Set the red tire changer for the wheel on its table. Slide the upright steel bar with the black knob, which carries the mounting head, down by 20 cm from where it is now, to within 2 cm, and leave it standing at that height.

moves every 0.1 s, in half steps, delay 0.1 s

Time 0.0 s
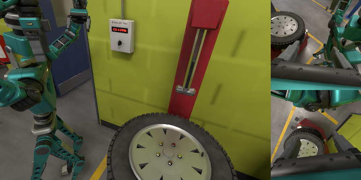C532 R415546376500600500463500593094e381527321 L419536460509561422401497487094e377558534

hold
R506500500504506501500e509502495
R519500501509518504500e524506489
R534500501514526506500e539510483
R546500502517530508500e551516482
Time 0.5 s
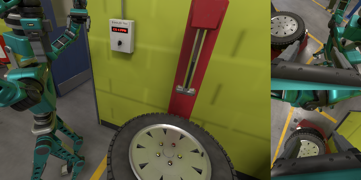C532 R418546376499600505472495596094e383528320 L419536460509561422401498487094e377558534

R552498502517532508500e555518481
R552498502517532508500e540514487
R553500504519532507500
R555500504518532505500
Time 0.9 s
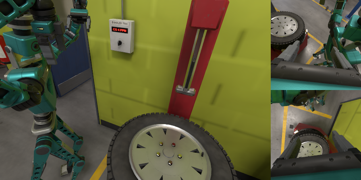C532 R429546376495598519497481598094e394531316 L419536460509561422401497487094e377558534

R554498502516532506500
R554498502517532508500
R555498504519532507500
R557500503518532505500
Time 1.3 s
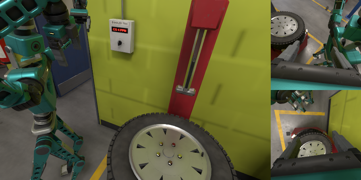C532 R441546377496594533522469592094e397532316 L419536460509561422401497487094e377558534

R556500501516532506500
R554498502516532506500
R555498504518532505500
R557498503519532507500
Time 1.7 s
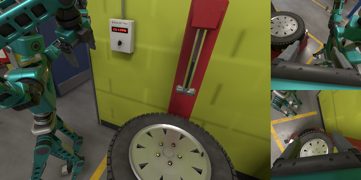C532 R454545378502589546545459579094e401533315 L419536460509561422401497487094e377558534

R556498501519532507500e507498504
R556498501518532505500
R557498503516532506500
R559500502517532508500
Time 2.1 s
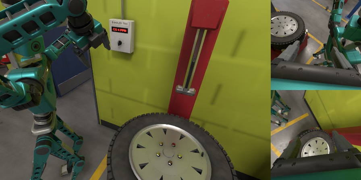C532 R466545378509582556565452559094e403533316 L419536460509561422401497487094e377558534

R559500502519532507500
R558498501518534505500e519512495
R556500501516532506500e521514494
R558500501516532506500
